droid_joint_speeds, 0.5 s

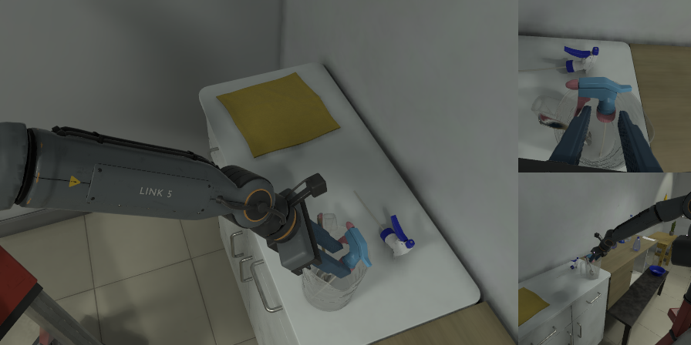R joints -47 14 112 -32 19 39, 558 452 133, 54 31 -78, 56 -82 6, 41. Torso joints 548. Camera 594 41 869, -26 56 -78, 90 43 0

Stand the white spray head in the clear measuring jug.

[-0.10, 0.12, -0.61, 0.43, 0.73, 0.34, 0.68, 0.000]
